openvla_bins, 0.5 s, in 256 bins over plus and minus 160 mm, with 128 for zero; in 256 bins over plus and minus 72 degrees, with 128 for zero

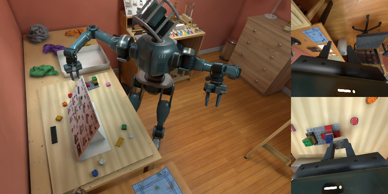R -512 -140 1361, -9 71 70, -79 38 -48, 31. L 380 42 1066, -8 95 29, 100 8 3, 50. Base. Camera 1037, 7 -70 -71

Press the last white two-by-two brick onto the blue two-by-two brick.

151 128 155 128 131 132 2 128 128 128 128 128 128 116 128 128 128
